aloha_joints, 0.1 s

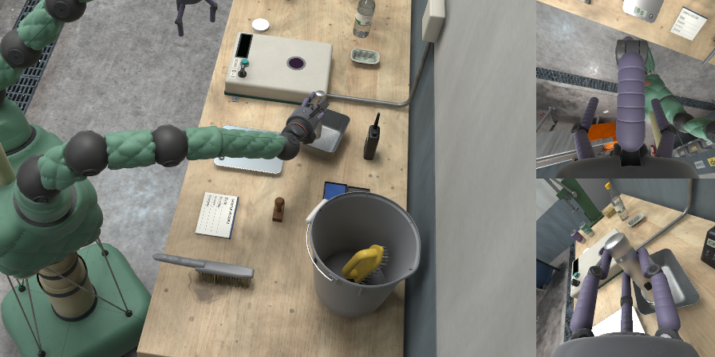R joints 23 38 40 33 80 42 59, 835 -319 211, 85 47 -24, 49 -87 5, 43. L joints -35 56 -10 35 -18 110 30, 568 -66 473, 0 0 -100, 0 -100 0, 102. Torso joints 297. Camera -116 -1249 1649, 38 45 -81, 80 -60 4
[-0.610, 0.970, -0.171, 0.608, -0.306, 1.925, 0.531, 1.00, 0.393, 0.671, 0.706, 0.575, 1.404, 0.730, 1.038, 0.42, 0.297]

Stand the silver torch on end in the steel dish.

[-0.609, 0.972, -0.172, 0.605, -0.306, 1.926, 0.530, 1.00, 0.413, 0.844, 0.693, 0.436, 1.564, 0.782, 0.932, 0.31, 0.297]
